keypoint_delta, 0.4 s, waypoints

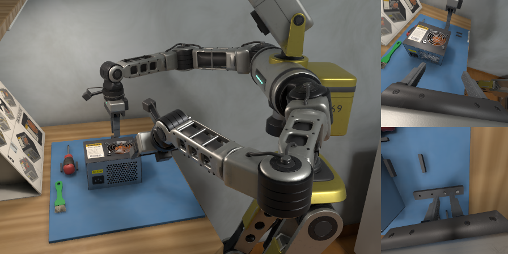R -243 554 1237, 0 100 1, -39 -1 92, 24. L -91 465 916, -30 64 70, 92 0 39, 88. Base. Camera 612, 1 40 92, 100 -2 0

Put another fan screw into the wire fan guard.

R500525502500500498498501497 L500500500 B500500500
